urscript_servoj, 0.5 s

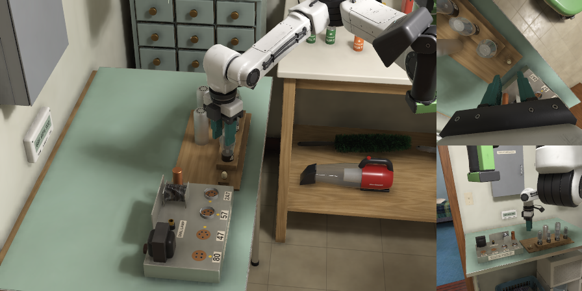R joints 76 87 -104 115 81 -79 0, 765 -222 162, 0 0 -100, -64 77 0, 35. Torso joints 564. Base. Camera 943 1233 1270, -9 -79 -61, -99 12 -1
servoj([1.3274, 1.5176, -1.8158, 2.0043, 1.4177, -1.3758, 0.0071])
rq_move(161)
set_torso([0.564])
set_base([0.000, 0.000, 0.0000])

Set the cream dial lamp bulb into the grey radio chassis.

servoj([1.3171, 1.4710, -1.8831, 1.9712, 1.3493, -1.3281, 0.0077])
rq_move(169)
set_base([0.000, 0.000, 0.0001])
